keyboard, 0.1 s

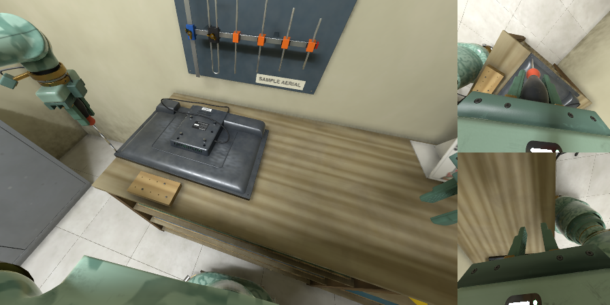R 370 296 100, -1 100 0, -20 -1 -98, 30. L -439 345 400, -4 100 1, -14 -2 99, 35. Base. Head 11 53. Camera 1263, 0 80 60, 100 0 0

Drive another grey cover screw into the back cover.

L> x35
